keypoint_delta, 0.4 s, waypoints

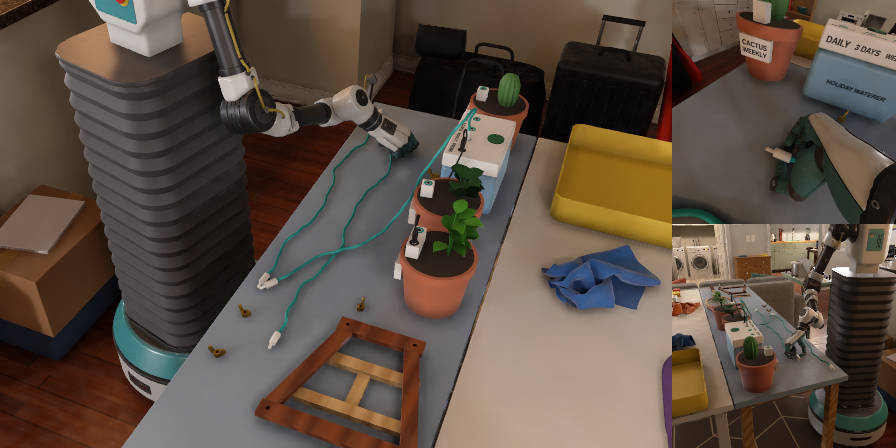R 188 1048 1605, 15 91 40, 94 0 -35, 15, tips 18 26 106, 17 68 107, 6 44 74, -10 40 66, -22 39 60. Base. Camera 1844, 1 63 77, 100 -2 0

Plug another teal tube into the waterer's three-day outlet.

R500501500508499496492499502t500505500i501493500m500500500r500500499l501500500 B500500500
